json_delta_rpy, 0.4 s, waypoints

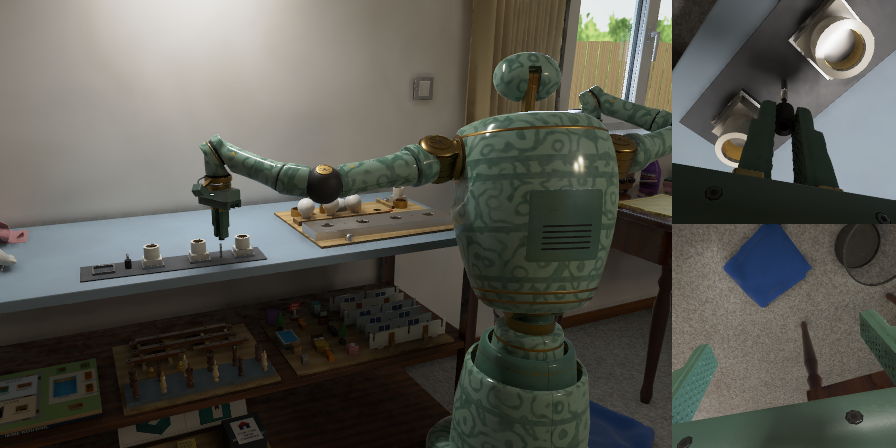R 455 -369 176, 0 0 -100, 99 17 0, 110. L 159 793 71, 1 -1 -100, 70 71 0, 14. Base. Camera -1317 689 522, 95 -13 -28, -13 -99 1

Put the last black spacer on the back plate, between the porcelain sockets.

{"right": {"position": {"x": 0.1, "y": -0.1, "z": -0.1}}, "left": {"position": {"x": -3.8, "y": 2.4, "z": -5.5}, "grip": 0.00}}
